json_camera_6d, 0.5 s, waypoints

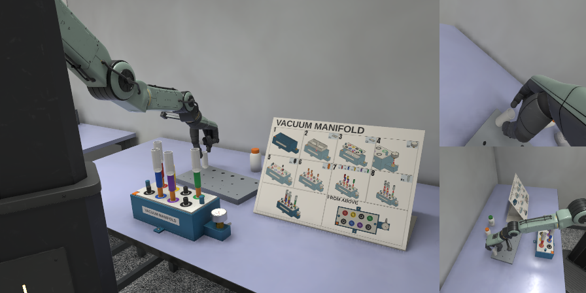R -60 18 1446, 10 93 36, 52 -35 78, 21, tips 20 28 148, 20 84 150, 8 52 90, -13 48 80. Base. Camera 545, -6 -95 -31
{"arm": {"position": [-0.060, 0.018, 1.446], "rotation": [-0.850, -0.111, 0.515, 0.518, -0.354, 0.778], "gripper": 0.021, "thumb": [0.020, 0.028, 0.148], "index": [0.020, 0.084, 0.150], "middle": [0.008, 0.052, 0.090], "ring": [-0.013, 0.048, 0.080]}, "base": [0.000, 0.000, 0.000]}

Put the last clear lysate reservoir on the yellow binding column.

{"arm": {"position": [-0.059, 0.028, 1.449], "rotation": [-0.850, -0.110, 0.515, 0.518, -0.355, 0.778], "gripper": 0.021, "thumb": [0.020, 0.028, 0.148], "index": [0.020, 0.084, 0.149], "middle": [0.007, 0.052, 0.089], "ring": [-0.013, 0.048, 0.080]}, "base": [0.000, 0.000, 0.000]}
